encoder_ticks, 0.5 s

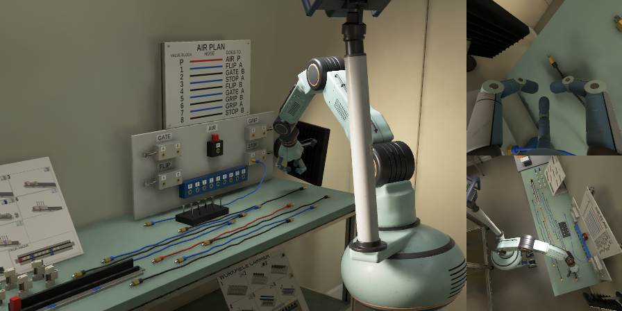R joints 27 40 84 -43 30 -98, 550 -394 92, 20 -54 -82, -22 79 -57, 22, tips 0 -19 132, 17 9 133, -17 10 133. Torso joints 275. Base. Camera -790 1548 659, 63 -74 -21, -76 -65 1
2351,2506,3001,1556,2389,939,22,0,-19,132,17,9,133,-17,10,133,275,0,0,2048

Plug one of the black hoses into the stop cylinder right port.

2355,2585,2911,1607,2476,968,22,0,-19,132,16,9,132,-17,9,133,275,0,0,2048
